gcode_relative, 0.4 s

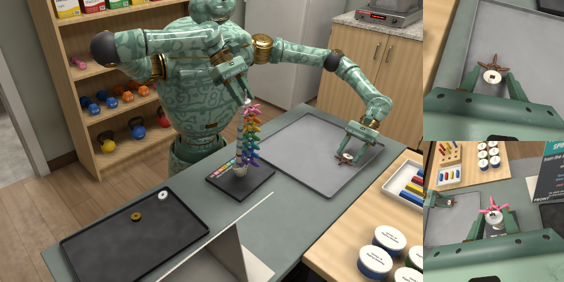R 506 -40 1062, 63 27 -73, 39 -92 -1, 37. L 589 365 778, 17 -65 -74, -97 -25 0, 57. Base. Camera 1227 -463 1503, -75 32 -58, 40 91 -1

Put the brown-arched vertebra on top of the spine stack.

T1 G91 G1 X0.8 Y0.0 Z-2.8 A0.0 B0.0 C0.0 S27.4
T2 G91 G1 X0.0 Y-0.7 Z-4.1 A0.0 B0.0 C-0.3 S57.0
